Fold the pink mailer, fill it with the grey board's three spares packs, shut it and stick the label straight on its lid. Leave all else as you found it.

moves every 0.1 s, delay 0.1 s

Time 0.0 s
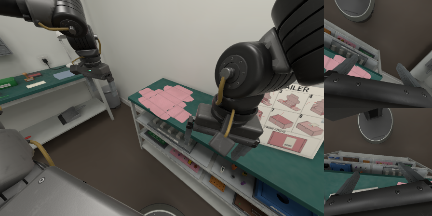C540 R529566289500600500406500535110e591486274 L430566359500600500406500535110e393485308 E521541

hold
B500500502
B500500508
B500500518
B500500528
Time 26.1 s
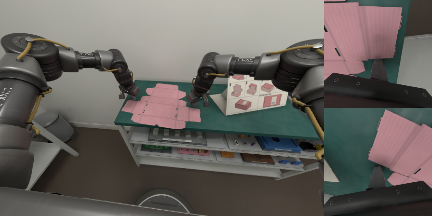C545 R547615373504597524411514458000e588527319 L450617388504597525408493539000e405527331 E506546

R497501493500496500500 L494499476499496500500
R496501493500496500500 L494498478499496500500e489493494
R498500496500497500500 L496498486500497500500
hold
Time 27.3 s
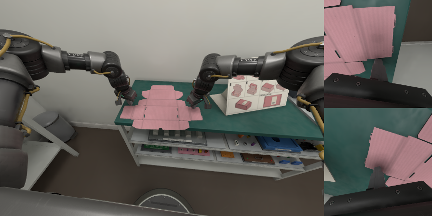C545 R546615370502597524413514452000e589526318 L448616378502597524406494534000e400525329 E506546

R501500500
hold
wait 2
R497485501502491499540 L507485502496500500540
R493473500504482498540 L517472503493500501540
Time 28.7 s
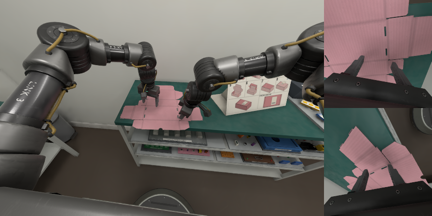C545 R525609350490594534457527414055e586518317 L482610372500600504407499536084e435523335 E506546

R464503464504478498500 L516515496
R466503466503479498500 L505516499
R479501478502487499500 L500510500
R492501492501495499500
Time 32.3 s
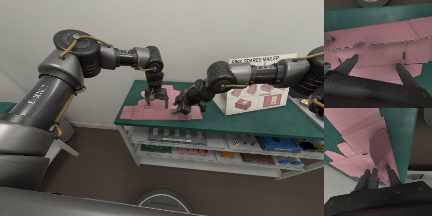C545 R513606356457584533483529406045e598529315 L490612370508600503406507534100e434526335 E506546

R486511480486492498500 L481482530504494484500
R486514489487493499500 L480488536504495484500
R485515496488494499500 L479491539505495484500e464511496
R486514498490494499460 L478491539505494483500e466512495
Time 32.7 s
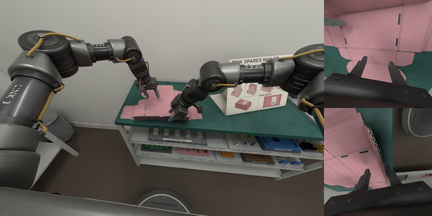C545 R507611348457590511494510401045e592530318 L483603382530595510408527527060e416527334 E506546

R491508499494496499460 L478490539505494483500
R497503500498499500460 L478491538504494483500
R500500501500500500462 L478491539504494484500
L478491539505494484500
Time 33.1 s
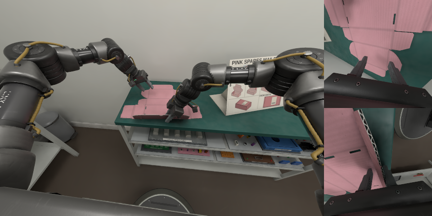C545 R504615347458591500500500400024e587533321 L474599398550584519414546522060e405533332 E506546

R500501499 L479491538505494484500
L479491536505494484500
L487494523503496490500
L495498509
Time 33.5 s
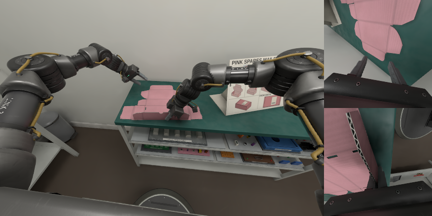C545 R504615347458591500500501400003e587533321 L465596413566570528425563519060e400541332 E506546

L501499501
hold
hold
hold
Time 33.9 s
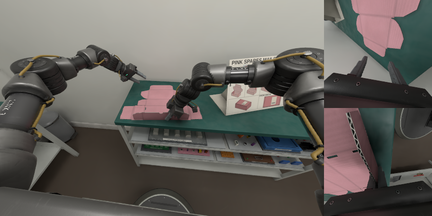C545 R504615347458591500500501400003e586533321 L464595416568567530427565519060e400542332 E506546

R498492496505504503500 L509500500500505500500
R496482493510507505500 L517500500500509500500
R496476491512509507500 L523500501500511500500
R496475490512508508500 L523501501500511500500
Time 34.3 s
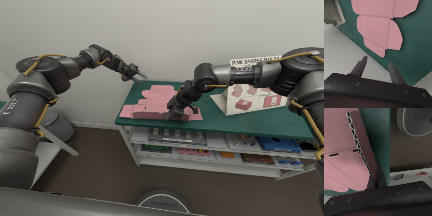C545 R503610345454588511494509401003e592531318 L468595415570567524429566524060e408542334 E506546

R495476490513508508500e514492493 L522509504500507500500
R495478491512508507500e509490494 L521519507
R496485494508505505500e503494497 L521525507
Re501499499 L521524507
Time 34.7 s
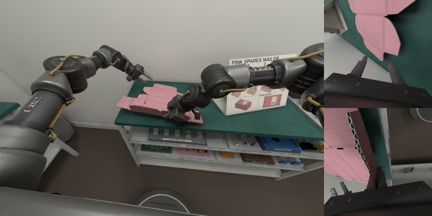C545 R501602342449581530482524405003e596528317 L476599417572567518431566530060e419544337 E506546

L525521503
L528518499
L531510496
R500501500499500500500 L529504495501500500500
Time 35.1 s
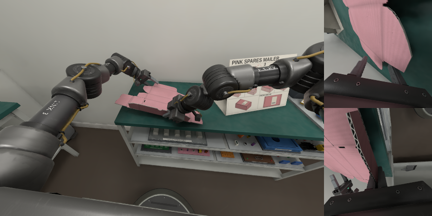C545 R501600341448579532480526405003e596527316 L488608418572567518431566530060e430551338 E506546

R500509500495500498500 L520501496
R499517500490498496500 L508500498
R498523501488497495500 L503498499
R499525502487498494500 L503497498
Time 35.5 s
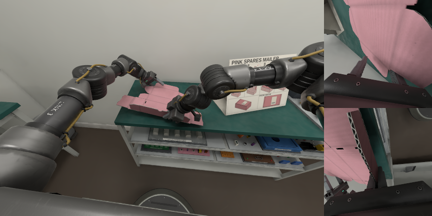C545 R501604341450583527480519404003e594528317 L494609417572567519431565531060e432552339 E506546

R500524501487498494500 L505496497
R500522501488498494500 L504496496
R499514501493498496500 L503498497
hold
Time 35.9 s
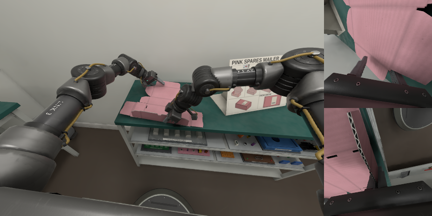C545 R501614341457590510482502402003e588533320 L495607417572567519431565531060e432551338 E506546

hold
R499501500500498500500
L501499498500501500500
R499501500497498500500 L500493495504506500500
R499502501495498501500 L499485491508512501500e487488499
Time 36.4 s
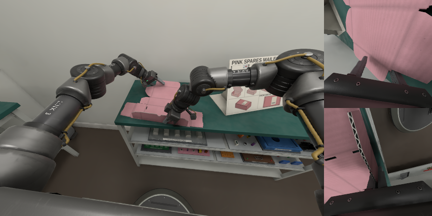C545 R501615342458591508482500402003e587533321 L496607417572567519431565531060e432550338 E506546

R499502501494498501500 L498479487510516502500e484481499
R500502501494499501500 L497477485510517502497e485479497
R500502501494499501500 L496478484510517502500e484479497
R500502501494499501500e496501501 L496479483510516502500
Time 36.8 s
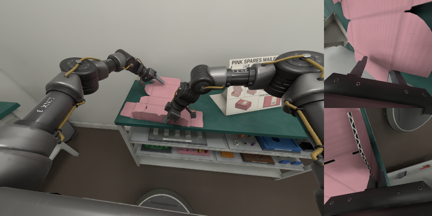C545 R501615342457590499483491402003e587535321 L495599412573567512439557556060e425542338 E506546

L495479481510516502495
L495480479510517502494
L495482478510517503500
L495483477510516503496
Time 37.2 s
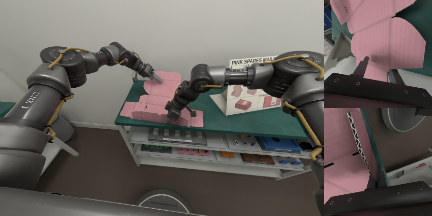C545 R501615342456590495483486402003e587534321 L492590405573568506453545576052e418533336 E506546

L494485477510517502500
L494487476509517502495
L493488476509517502500
L493488475510516502494
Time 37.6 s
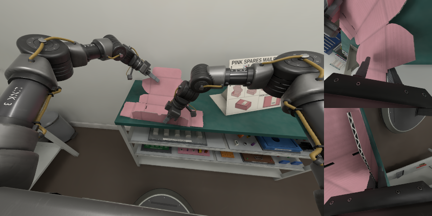C545 R501615342456590495483486402003e586534321 L490584396571570499471531590044e412526333 E506546

L492490475510516502500
L492492474510517503494
L492493475510517503500
L493494475510516502493
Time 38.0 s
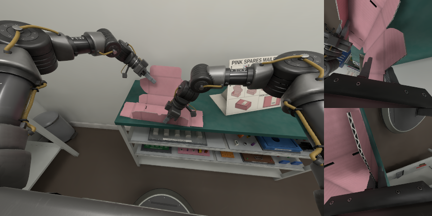C545 R501615342456590495484486402003e586534321 L487580386568573494492516598033e407518329 E506546

L493496473510516502500
L492498469510515502500
L492499460507511502500e478483483
L491500456503506501486e473486482
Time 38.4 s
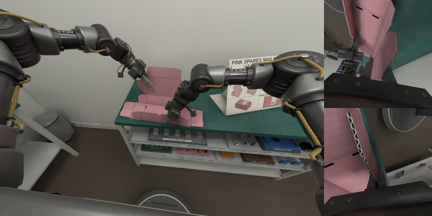C545 R501615342456590495484486402003e586534321 L484578374564576490513501599026e400512324 E506546

L495501476
L499503505
R500502501 L503505523
L504504525
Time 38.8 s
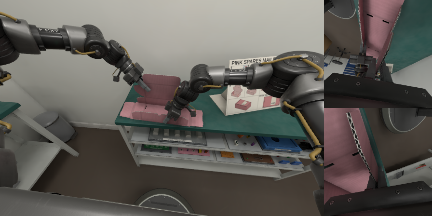C545 R501615342456590495484487402003e586534321 L482579368563577490516500599012e398511323 E506546

L502502516500500500500
hold
hold
L500499500500500500488
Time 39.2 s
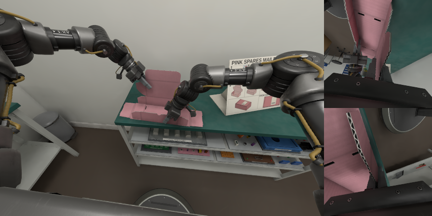C545 R501615342456590495484487402003e586534321 L483580373563577489516500599012e401512325 E506546

hold
hold
hold
L500501500
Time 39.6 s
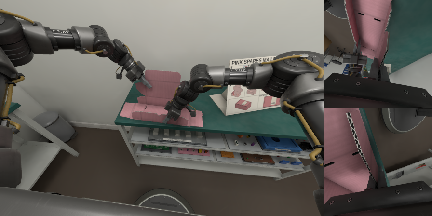C545 R501615342456590495484487402003e586534321 L483580373563577489516500599003e401512325 E506546

L500504500
L500507500
L500506499
hold
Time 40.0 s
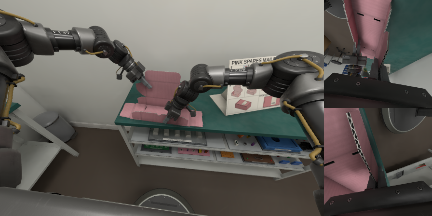C545 R501615342456590495484487402003e586534321 L483581373563577490516500599002e401513325 E506546

hold
hold
L500504499
L500506499
L500506499
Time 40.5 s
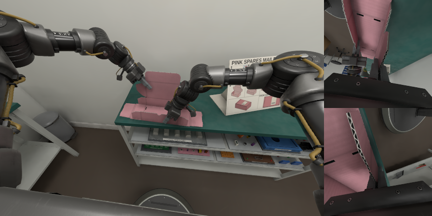C545 R501615342456590495484487402003e586534321 L483582373564577490516499599002e401514325 E506546

hold
hold
hold
L500504499
L500506499
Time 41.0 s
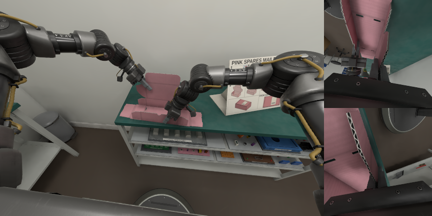C545 R501615342456590495484486402003e586534321 L483583373564577490516499599002e401514325 E506546

L500506499
hold
hold
R500502501499500500517
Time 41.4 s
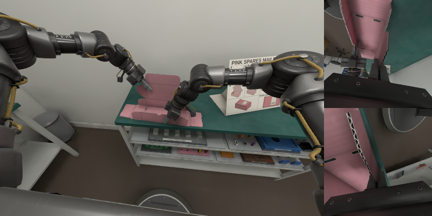C545 R501615342456590495484487402003e586534321 L483584373564577490516499599002e401515326 E506546

hold
hold
hold
R502488499
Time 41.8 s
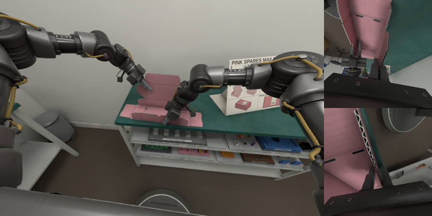C545 R501615342456590494484486402020e586535321 L483584373564577490516499599002e401515326 E506546

R507466496501500501500
R511450491503501502500
R514448484505501504500
R518460474507501505500e538478479
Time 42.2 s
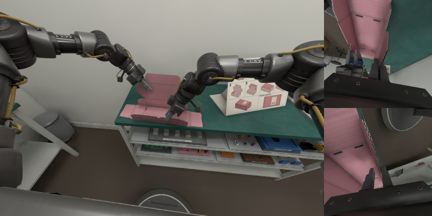C545 R504601339454589497483489402020e591528319 L483584373564577490516499599002e401515326 E506546

R524480462508501506500e545489476
R531501460507501506480
R538518469507501506500
R537532486507501506500
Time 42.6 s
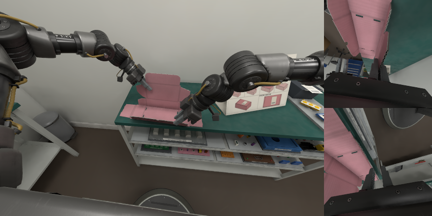C545 R514595325448585508482498402020e608523310 L483584373564577490516499599002e401515326 E506546

R530542501507501506500
R520536515505501504500
R513521526503502502500
R507504533502505501500e502502499 L500504500
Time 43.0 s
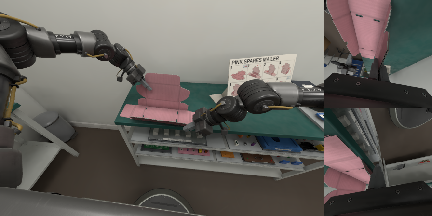C545 R526609329442580517480506402000e625541302 L483584373564576490516499599002e400515325 E506546

R504494534502509500500e495493503
R497491532503512500500
R486491529504512501500
R477494522501506501500
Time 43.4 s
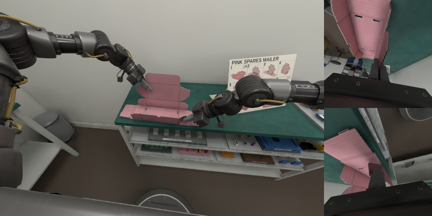C545 R526607340444579526468509406000e623539303 L483584374564576490516499599002e401515326 E506546

R471497513497494500500
R471500502492485500500
R474504493488480501500
R482504491489484502500
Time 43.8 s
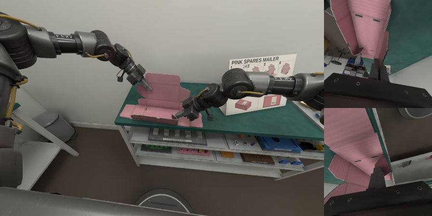C545 R514607343441580511482500402000e611539312 L483584373564577490517500599002e401515326 E506546

R491503494494491502500
R502500501501502500500
R514498508508512499500
R528498514510518499500e525496484
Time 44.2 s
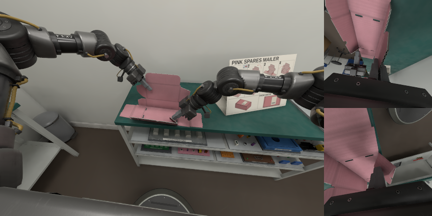C545 R513607342440580506485497401000e609540313 L483584373564577490517500599002e401515326 E506546

R541500517507519502500
R548501521502515505500
R550501524499509508500
R543500530498505509500
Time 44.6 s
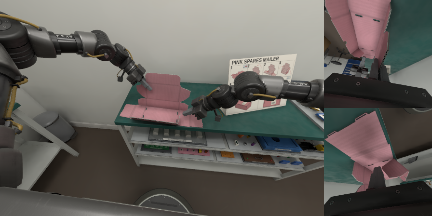C545 R532607351440575526462502407000e626542301 L483584373564577490516499599002e401515326 E506546

R535502537498505509500
R518503542498504508500e500510502
R499505543498504507500e486509515 L500504499
R483504531498503505500e480507519
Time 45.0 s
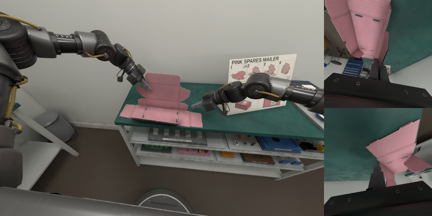C545 R541607365433569528458495410000e629546299 L483584373564577490516500599002e401515326 E506546

R475503510498503503500
R477500489496507502500
R485499477493515503500
R488498475490520504500 L499504499
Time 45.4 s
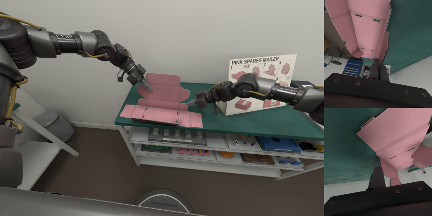C545 R532609367433568530451488414000e623549304 L483584373564577490516500599002e401515326 E506546

R487499478488522505500
R483499484488522505500
R481500489488522506500e490497509
R479500495490522505500e483497514
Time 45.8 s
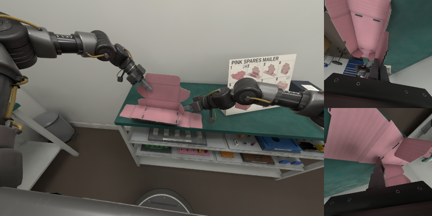C545 R526608359440569540426470440000e623550304 L483584373563576489517500598002e401515326 E506546

R476500502492523505500e476497519
R475500509498521502500
R476501517507519498500
R483501517510514496500
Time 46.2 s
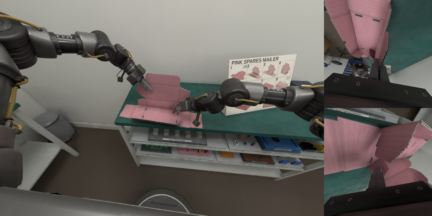C545 R517608362452568555413466465000e611550312 L483584373564576489517500599002e401515326 E506546

R491500510507507497500
R503500499499498500500
R514500488491490503500
R527499483491484503500
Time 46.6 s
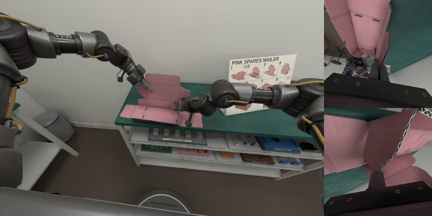C545 R516608363454567558411468467000e608550314 L483584373564576490516499599002e401515326 E506546

R538498483497480500500
R542498484504478496500e544498467
R541498485509478493500e538495467
R537498485511479492500
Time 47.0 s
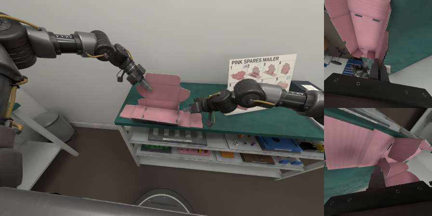C545 R532607355442570542424472441000e628549299 L483584373564577490516499599002e401515326 E506546

R537498486511479492500
R536501485511480492500
R535504484511480492500
R534508482511480492500
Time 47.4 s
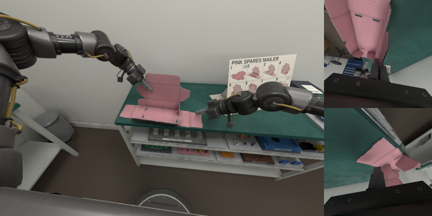C545 R546607350439570537440489421000e637549290 L483584373564577490516499599002e401515326 E506546

R534509482511480492500
R526507487508484494500
R514503494504492496500
R503501499
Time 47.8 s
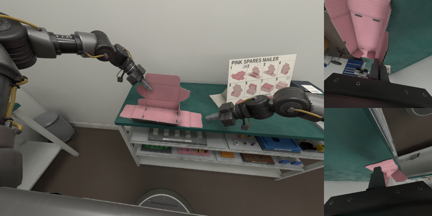C545 R558610344437571531461505408000e644549279 L483584373564577490516499599002e401515326 E506546

R499501500500500500500
hold
hold
L494503500499500496500
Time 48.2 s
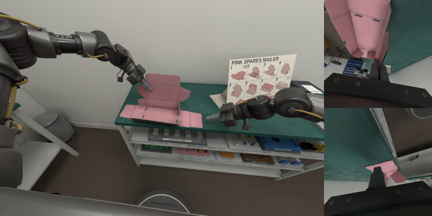C545 R558610343437571531461506408000e645549278 L483584373564577490516499599002e401515326 E506546

R499500501 L489501501498500491500
R493500502e498497505 L485500502497500488500
R487501503e494496510 L486501502497500489500e478518496
R484502503 L490504501498500492500e485512497
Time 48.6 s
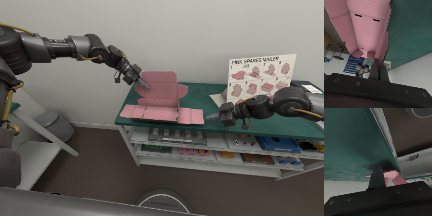C545 R556610344437571531461506408000e645548279 L479581374572569489517499599002e395518325 E506546

R483500503500499499500 L495507501498500497500e494506500
R484495500504494496500 L503511499499500503500
R483487498507490493517 L508512498499500508500
R480480496507493492500 L511513498500499510500
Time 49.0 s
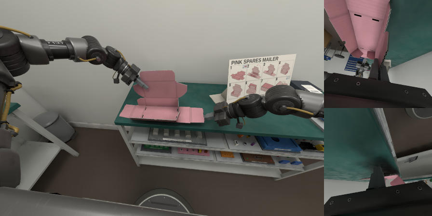C545 R550609344438572530466510406000e641547284 L479582374572569489517498599002e393519324 E506546

R476476495506499491533 L511511498500499510500
R475474493505503491500 L506507499
R475475493504504491527
R474481493504504490500 L499505500500499501500
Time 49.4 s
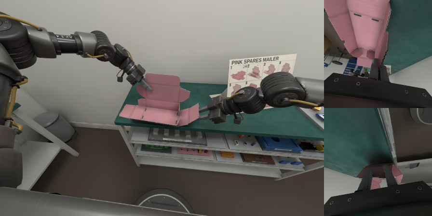C545 R541599341447577536470522407040e635539291 L483584373564576489518500598002e401515326 E506546

R472487494505504489524 L500505500
R471491494506505489500e449462532
R471494494506505489525 L500505500
R471497495505504488500
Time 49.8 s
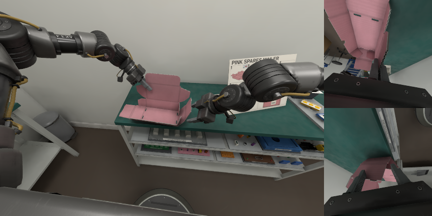C545 R529594338463581546468535412085e613521306 L483584373564576489517499598002e401515326 E506546

R470499497504502488525
R469502500502501488500
R471504501500501489500
R481503501
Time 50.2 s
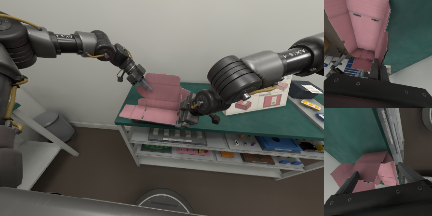C545 R518594337476584549471543414110e592512313 L483584373564576489517499599002e401514326 E506546

R492501500 L499505500
hold
L500505500
hold
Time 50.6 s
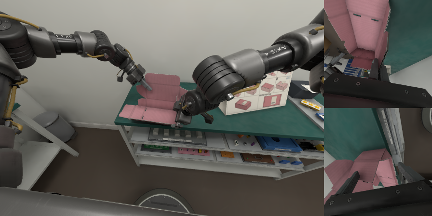C545 R514594337480585549472543414110e582510314 L483584373564576489517499599002e401515326 E506546

hold
R499501501
hold
hold
